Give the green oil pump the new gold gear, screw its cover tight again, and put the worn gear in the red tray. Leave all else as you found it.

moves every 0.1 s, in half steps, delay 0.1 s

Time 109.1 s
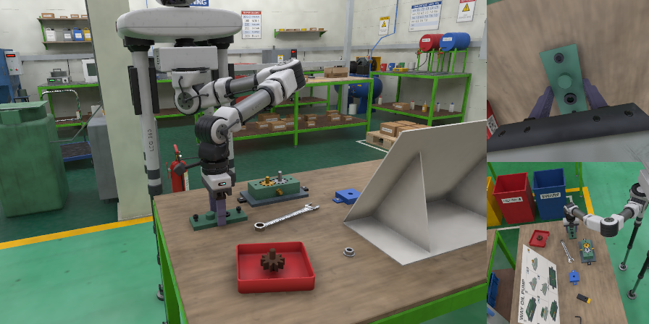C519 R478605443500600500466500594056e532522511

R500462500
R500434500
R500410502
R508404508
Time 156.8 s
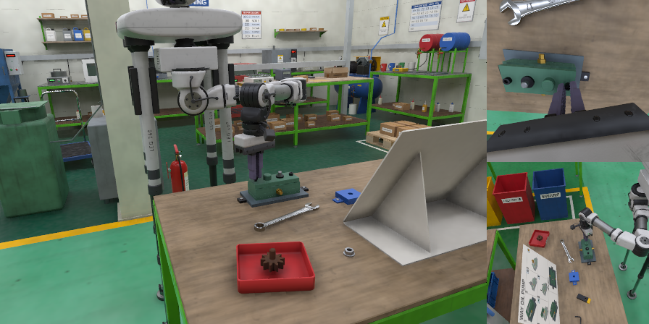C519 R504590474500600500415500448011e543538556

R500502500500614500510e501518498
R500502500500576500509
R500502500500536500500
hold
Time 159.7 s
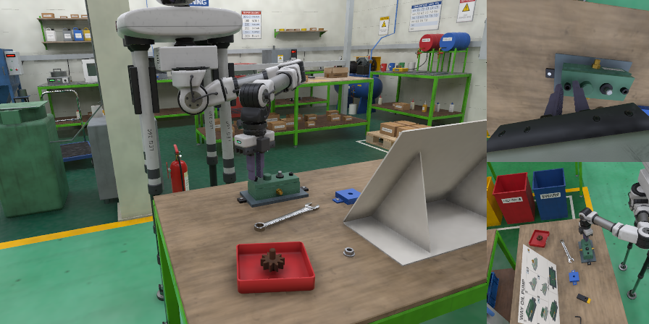C519 R504590474500600500570500571020e541523557

R500500500500380500500
R500500500500380500500
R500500500500380500500
R500500500500380500500e494476500
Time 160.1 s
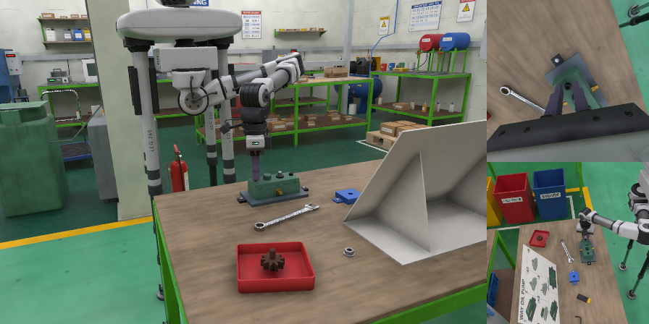C519 R504590474500600500491500600020e539517556

R500500500498386500481
R500500500500424500500
R500500500500466500500
R500500500500490500500
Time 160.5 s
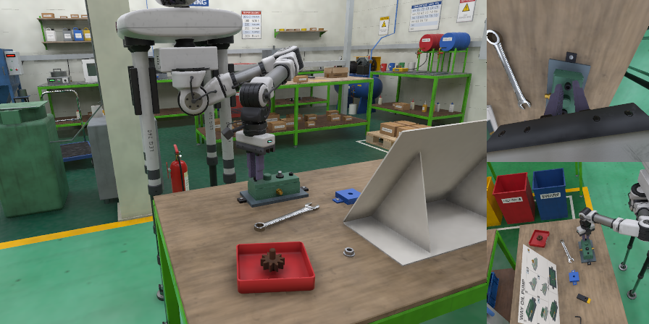C519 R504590474500600500431500573020e538512556

hold
hold
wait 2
R500500500500548500500
R500500500500598500500
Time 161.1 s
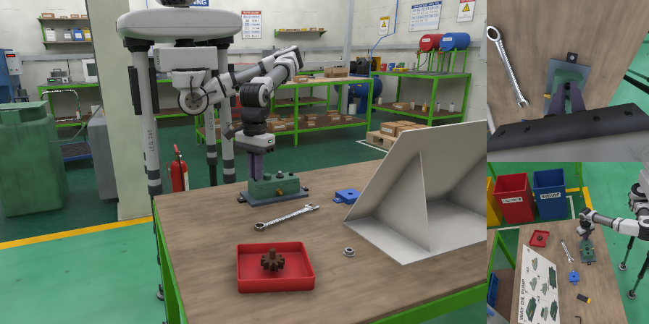C519 R504590474500600500430500571012e538512556

R500500500500620500500
R500500500500620500500
R500500500500620500500
R500500500500620500500e509534502
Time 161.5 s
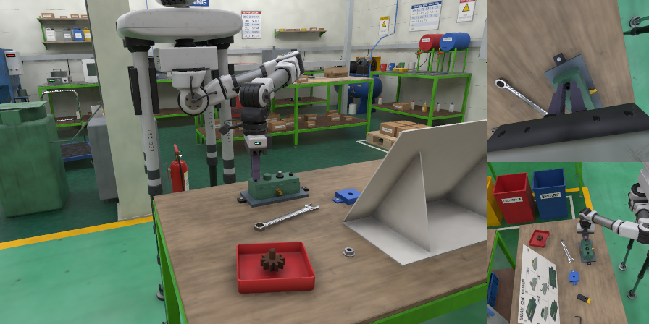C519 R504590474500600500500500600012e539517557

R500500500500620500500
R500500500500620500500
R500500500500620500500
R500500500500622500500
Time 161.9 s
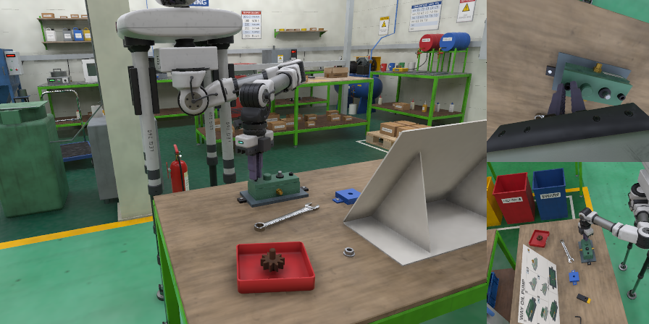C519 R504590474500600500577500564012e541523557

R500500502500622500500
R500500502500620500500
R500500502502620500500
R502500500502620500500e505528497
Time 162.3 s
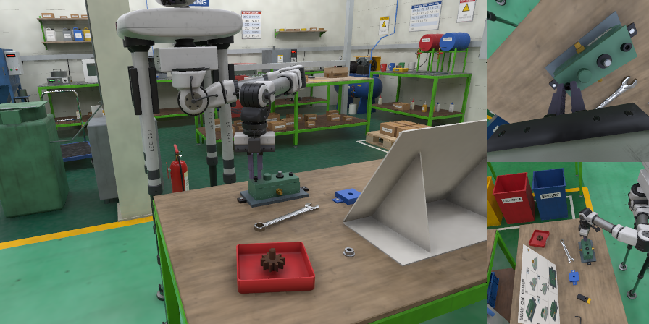C519 R504590474500600500598500482012e542528557

R502500500500620500500
R500500500500620500500
R502500500500622500500
R502500501500622500500
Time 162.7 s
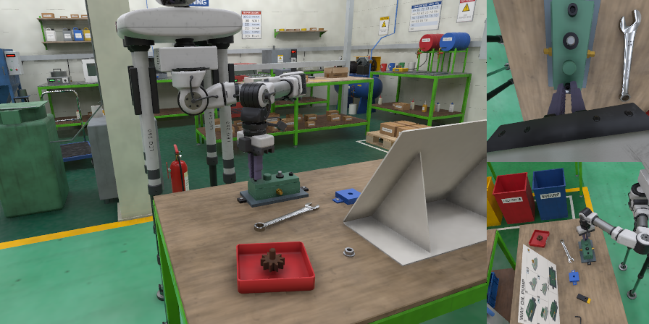C519 R504590474500600500549500413012e542533556

R502500500500620498500
R502500500500620498500
R502500500500620500500
R502500500500620500500
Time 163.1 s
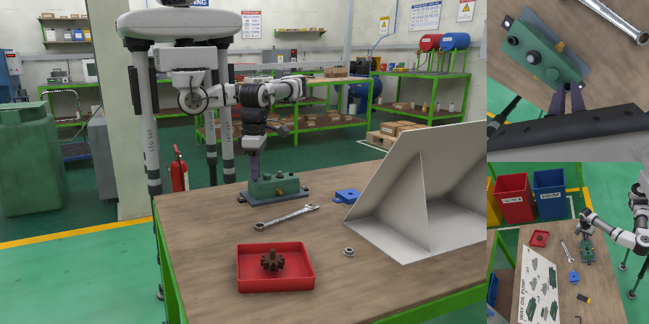C519 R503590474500600500464500407012e543536556

R502500500500620500500
R502500500500622498500e502520500
R502500500500622498500
R502500500500614500510
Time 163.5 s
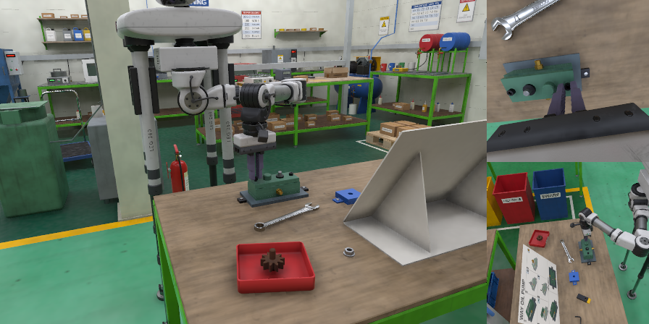C519 R504590474500600500405500468012e543539556

R502500500500576500507
R500500500500534498500
hold
R500500500
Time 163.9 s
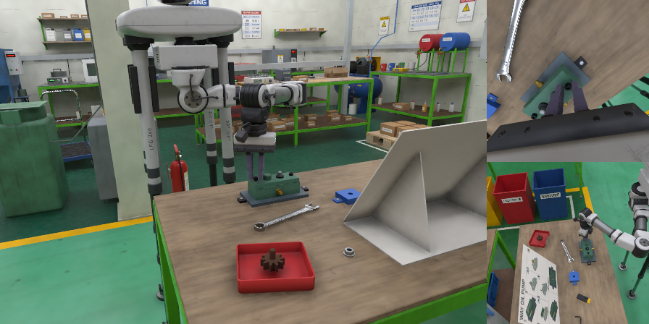C519 R504590474500600500403500524019e543540556

hold
hold
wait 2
R500500500500452500500
R500500500500404500500
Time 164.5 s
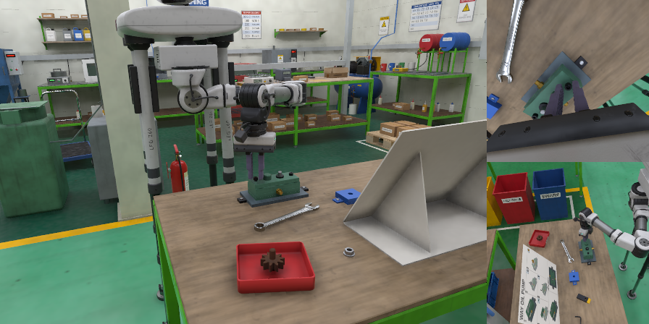C519 R504590474500600500402500521019e543540556

R500500500500382500500
R500500500500380500500
R500500500498378500500
R498500500498378500500e499494502
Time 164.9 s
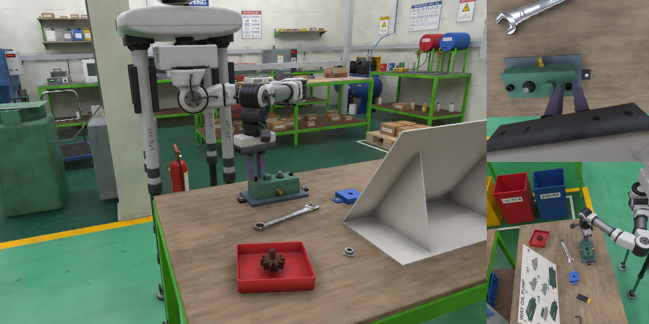C519 R504590474500600500419501441019e543538556

R498500500498380500500
R500500500500380502500
R502498500500380500500e502488501
R500500500500380500500
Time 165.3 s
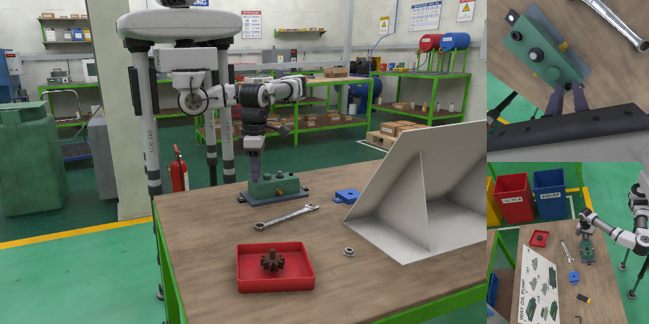C519 R504590474500600500494500400019e543535556

R498500500498380500500
R500502500498378500500
R500500500500378500500
R500500500500380500500
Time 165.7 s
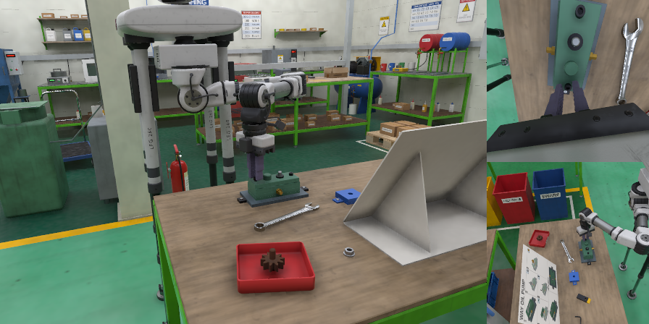C519 R504590474500600500573500432019e543533556

R500500500500380500500
R500500500500380500500
R500500500498380500500
R500500500498380500500e497486503
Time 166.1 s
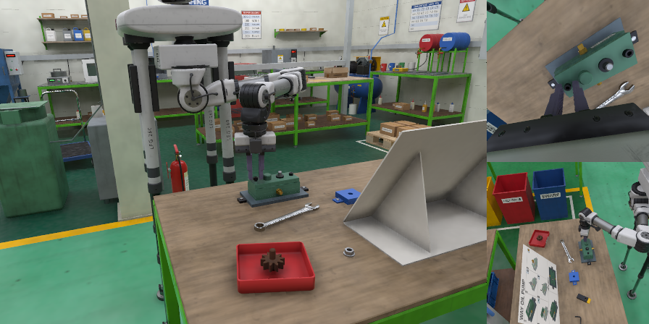C519 R504590474500600500599500512019e542529556

R500500500500378500500
R500500500500378500500
R500498500500380500500e499484502
R500500500500380500500
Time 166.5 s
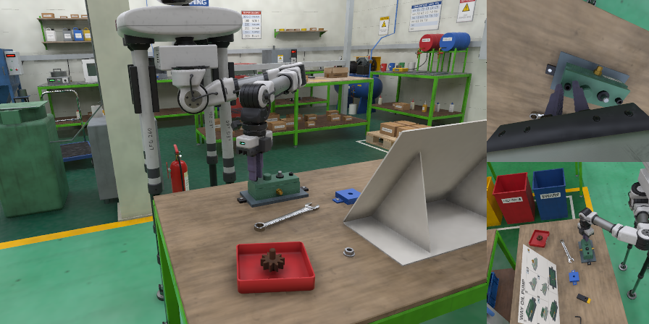C519 R504590474500600500553500584019e541525557

R500500500500380500500
R500500500500380500500
R500500500500380500500
R500500500500386500481
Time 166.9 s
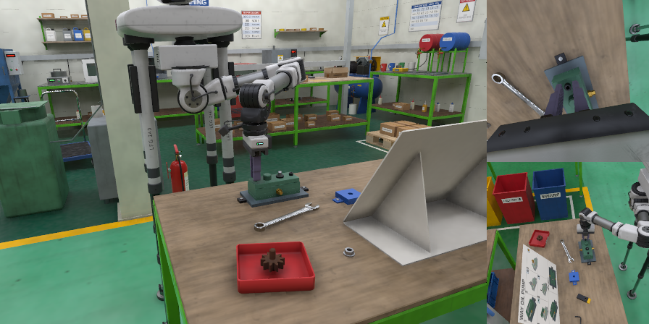C519 R504590474500600500470500595019e541521556

R500500500500424500500
R500500500500466500500e500500500
R500500500500490500500
hold
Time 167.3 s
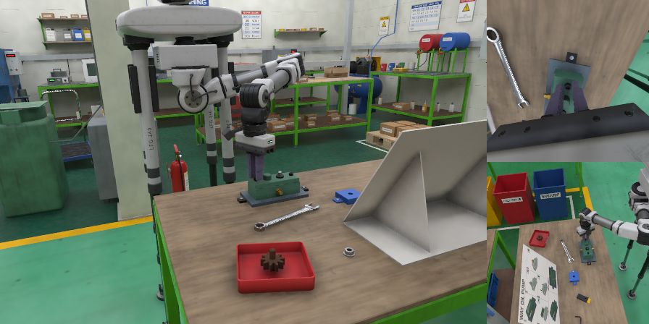C519 R504590474500600500430500572012e540517556

hold
hold
hold
R500500500500550500500
R500500500500598500500
